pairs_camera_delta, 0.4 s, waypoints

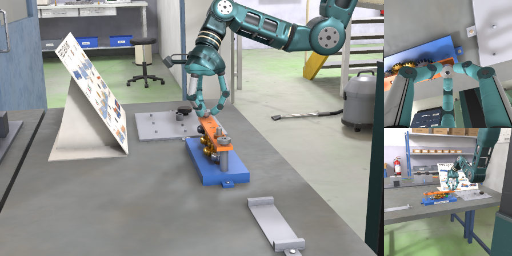R 34 -46 1334, 3 96 28, 64 -23 74, 23, tips 0 -20 152, 17 10 151, -16 9 151. Camera 429, -2 -96 -28

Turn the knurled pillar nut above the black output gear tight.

position x=+0 y=-1 z=+1 rotation rx=+1.0 ry=+31.5 rz=+9.5 grip=-15 thumb thumb_x=+0 thumb_y=+11 thumb_z=-5 index index_x=-13 index_y=-8 index_z=-7 middle middle_x=+12 middle_y=-7 middle_z=-7
